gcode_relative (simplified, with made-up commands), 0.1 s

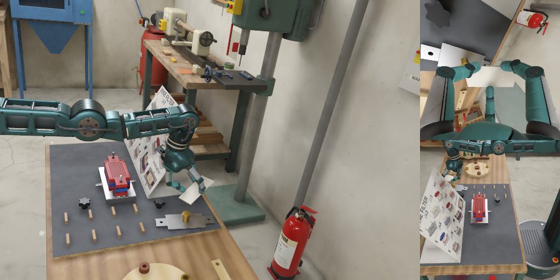R 727 -61 127, 46 -6 -88, 87 -16 47, 55, tips 0 -29 152, 28 16 151, -40 23 153. Base. Camera 304 -897 757, 44 78 -44, 90 -42 14

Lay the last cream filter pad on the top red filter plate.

G91 G1 X-2.6 Y2.5 Z5.3 A2.7 B1.2 C-7.8 S39.8
